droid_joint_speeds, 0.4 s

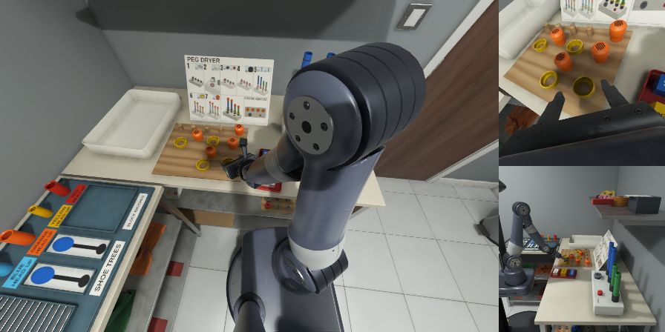R joints -32 22 129 -1 -22 1, 413 223 79, 65 41 -64, 53 -85 -1, 72. Torso joints 480. Base. Head 0 56. Camera 11 154 643, 56 0 -83, 0 -100 0

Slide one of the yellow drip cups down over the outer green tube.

[-0.01, 0.47, -0.19, 0.03, -0.28, -0.02, 0.34, 0.000, 0.000, 0.000, 0.000, 0.00, 0.00]
